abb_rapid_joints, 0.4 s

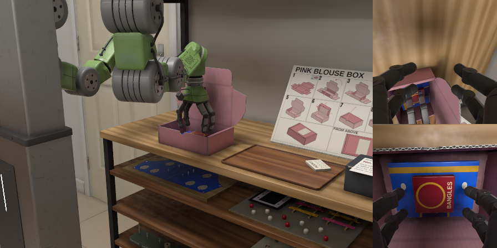R joints -25 5 69 25 43 -124 -24, 533 9 849, 1 0 -100, -2 100 0, 87, tips 18 -52 147, 18 51 147, -18 51 147, -18 -52 147. L joints 11 -10 67 70 69 -139 -131, 558 221 957, 33 -20 -92, 94 1 34, 54, tips 19 35 146, 18 -35 147, -18 -35 147, -18 35 147. Torso joints 676. Base. Camera -553 -923 1266, 72 64 -28, 67 -75 -1
T_ROB_R: MoveAbsJ [-24.7,5.4,69.2,25.3,42.6,-123.5,-23.7], vmax, fine, tool0;
T_ROB_R: g_MoveTo 87.0;
T_ROB_R: Set_thumb [18.3,-51.6,146.8];
T_ROB_R: Set_index [18.4,51.4,146.8];
T_ROB_R: Set_middle [-18.4,51.1,146.7];
T_ROB_R: Set_ring [-18.4,-51.6,147.0];
T_ROB_L: MoveAbsJ [10.6,-9.8,66.9,69.8,69.3,-139.1,-131.2], vmax, fine, tool0;
T_ROB_L: g_MoveTo 53.6;
T_ROB_L: Set_thumb [18.6,34.8,146.4];
T_ROB_L: Set_index [18.4,-34.8,146.7];
T_ROB_L: Set_middle [-18.4,-34.7,146.5];
T_ROB_L: Set_ring [-18.4,34.7,146.8];
Set_torso [676.2];
Set_base [0.0,0.0,0.0];

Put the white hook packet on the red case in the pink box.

T_ROB_R: MoveAbsJ [-24.7,5.8,72.1,23.8,44.6,-126.8,-21.6], vmax, fine, tool0;
T_ROB_R: g_MoveTo 87.7;
T_ROB_R: Set_thumb [18.3,-51.8,146.7];
T_ROB_R: Set_index [18.4,52.3,146.7];
T_ROB_R: Set_middle [-18.4,51.5,146.7];
T_ROB_R: Set_ring [-18.4,-51.4,147.0];
T_ROB_L: MoveAbsJ [10.6,-9.7,66.9,69.7,69.3,-139.1,-131.2], vmax, fine, tool0;
T_ROB_L: g_MoveTo 54.0;
T_ROB_L: Set_thumb [18.6,35.1,146.3];
T_ROB_L: Set_index [18.4,-35.1,146.9];
T_ROB_L: Set_middle [-18.4,-34.5,146.9];
T_ROB_L: Set_ring [-18.4,35.1,146.8];
Set_base [0.0,-0.1,0.0];
